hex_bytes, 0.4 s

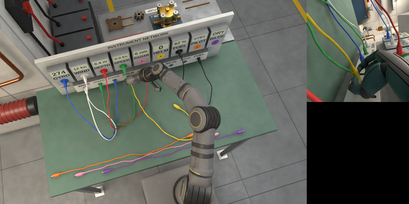R -127 1111 545, -28 88 39, -94 -17 -31, 4, tips 14 26 91, 15 47 92, 6 37 53. Base. Camera 1181, -1 93 37, 100 1 0

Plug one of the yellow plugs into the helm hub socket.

7AF7F5824800800800FFF800800800800800800800800800800800800
